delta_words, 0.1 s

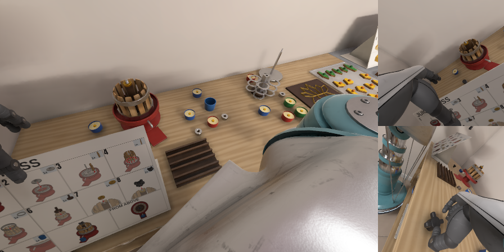R 368 519 296, 0 100 0, -99 0 12, 26, tips 17 18 106, 16 75 108, 6 43 74. L -289 223 131, -1 100 -1, 55 0 -83, 96, tips 15 12 123, 21 -106 124, 4 -106 125. Base. Head -43 52. Camera 1407, 0 78 62, 100 0 0

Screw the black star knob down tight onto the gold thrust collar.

R down 12 close 1t500502500i500499500m500500500 L tipaway 0 E500500
